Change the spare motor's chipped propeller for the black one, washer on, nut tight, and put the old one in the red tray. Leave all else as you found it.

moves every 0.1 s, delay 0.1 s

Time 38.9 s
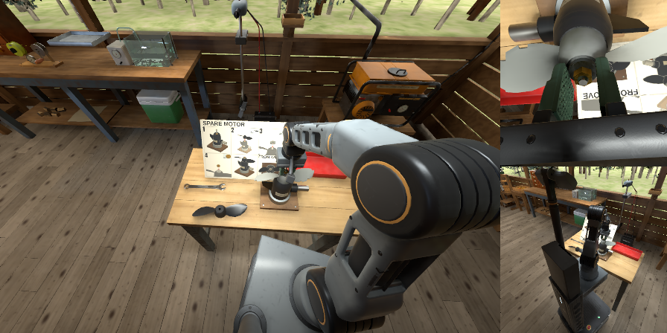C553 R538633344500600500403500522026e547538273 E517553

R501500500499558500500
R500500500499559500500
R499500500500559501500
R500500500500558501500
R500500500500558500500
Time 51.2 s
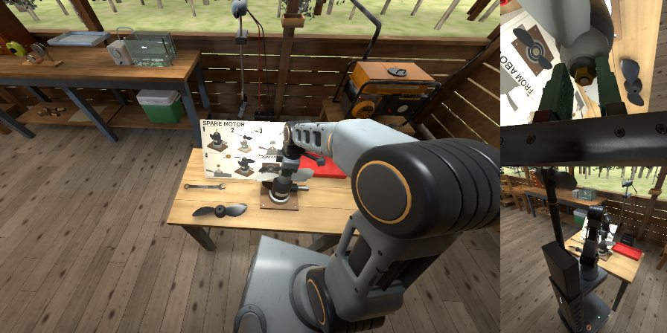C553 R538633344500600500453500412026e547538273 E517553

R500499500499559501500
R500500500499558501500
R500501500500558500500
R500500500500558500500
R500500500500559501500
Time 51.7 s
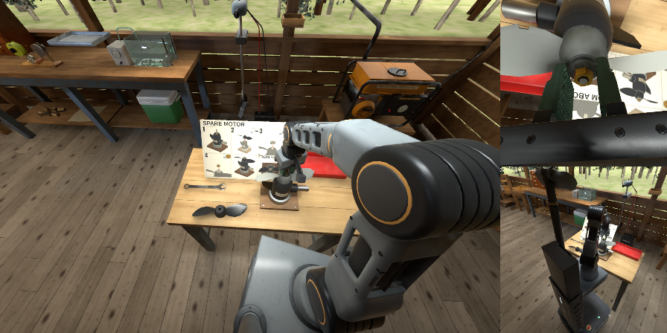C553 R538633344500600500401500490026e547538273 E517553

R500500500500559501500
R500500500499558501500
R500500500499558501500
R501500500500558500500
R501500500500559500500
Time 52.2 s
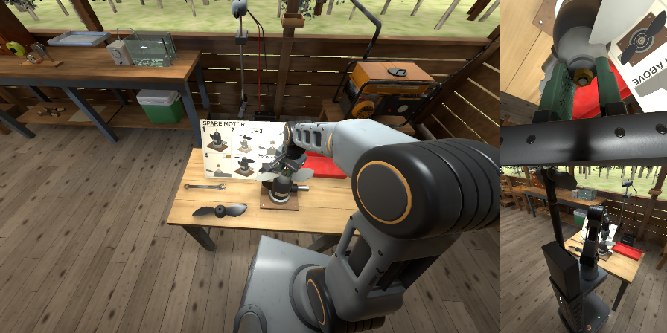C553 R539633344500600500455500589026e547538273 E517553

R500500500500558500500
R500500500500558501500
R500500500500558501500
R500499500500555501486
R500500500500534500500
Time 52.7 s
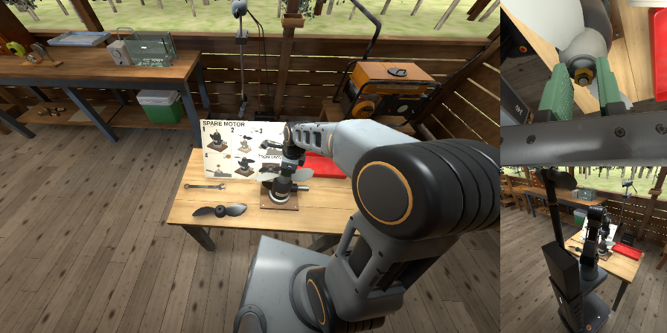C553 R539633344500600500547500588026e547538272 E517553

R500500500500513500500
hold
hold
hold
R500500500500495500500
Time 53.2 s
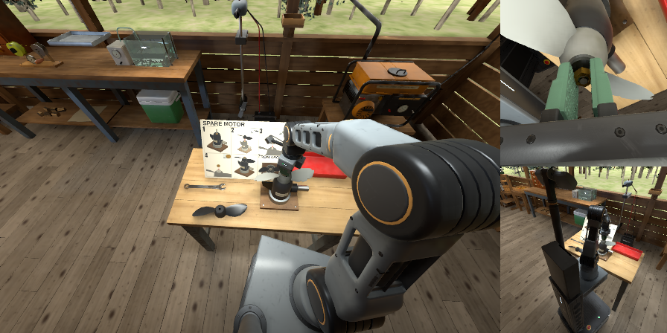C553 R539633344500600500556500583016e547538272 E517553

R500500500500475500495
R500500500500454499500
R500500500500444499500
R500500500500442500500
R500500500500442500500
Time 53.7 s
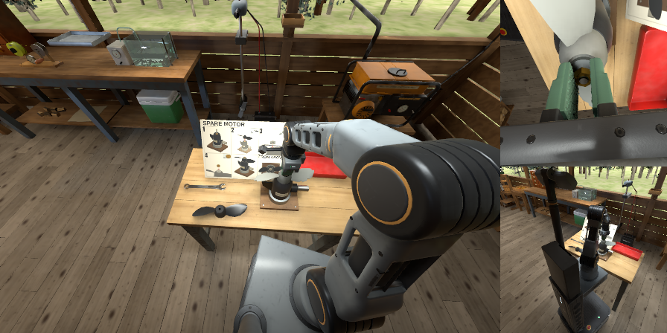C553 R538633344500600500481500598016e547538273 E517553

R500500500500442499500
R500500500501441499500
R500500500501441500500
R500500500500442500500
R500500500500442499500
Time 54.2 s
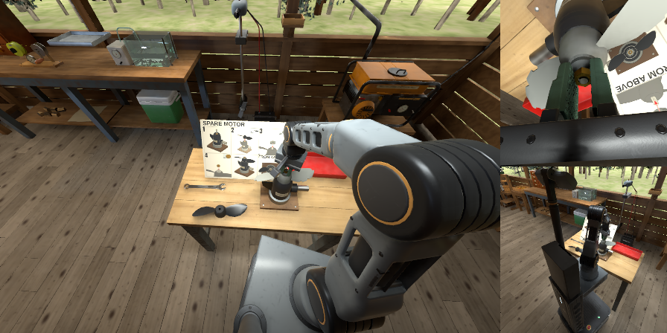C553 R538633344500600500402500519016e547538272 E517553

R500500500500442499500
R500500500500441499500
R500500500500441500500
R500500500501442500500
R500500500501442499500
